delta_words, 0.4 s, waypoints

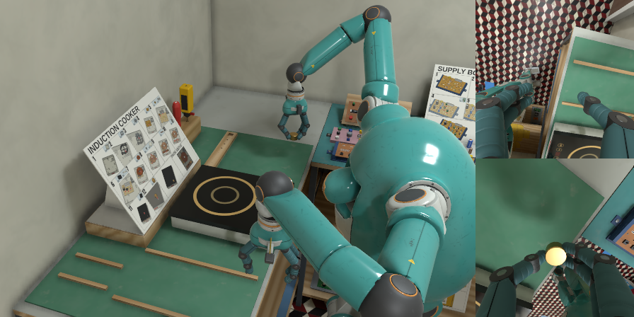R 207 855 1447, 2 100 -6, 96 0 27, 20, tips 0 -19 144, 12 19 146, -12 17 146. L 74 775 718, 0 100 3, -99 0 17, 70, tips 0 44 146, 12 -43 147, -12 -43 147. Base. Camera 976, 0 55 83, 100 -1 0

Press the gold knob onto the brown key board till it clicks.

R left 27 up 26 near 106 tipaway 1 ccw 28 tipright 1 close 15t500531483i500474488m500475489 L right 0 tipaway 0 close 1t500500500i500499500m500501500
